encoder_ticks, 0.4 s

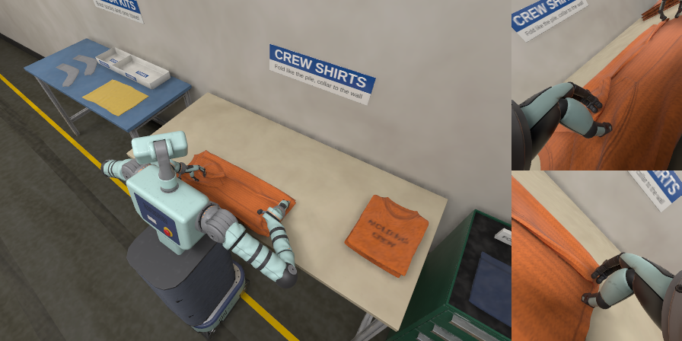R joints 3 68 -25 131 26 -60 83, 419 -296 25, 25 6 -97, 97 1 25, 30, tips 13 18 104, 18 61 105, 3 60 105. L joints -6 63 -24 142 34 -49 61, 332 194 33, 13 -30 -95, -92 32 -23, 30, tips 13 -18 105, 18 -61 106, 4 -61 105. Torso joints 230. Base. Camera -291 -684 1317, 50 39 -77, 58 -81 -3
2087,2825,1766,3539,2341,1368,2987,30,13,18,104,18,61,105,3,60,105,1984,2768,1779,3663,2436,1493,2737,30,13,-18,105,18,-61,106,4,-61,105,230,0,0,2048

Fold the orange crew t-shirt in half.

2055,2839,1777,3559,2333,1386,2989,30,13,18,104,17,61,105,3,61,105,2027,2876,1729,3636,2535,1642,2636,30,13,-18,105,18,-61,106,4,-61,105,230,0,0,2048
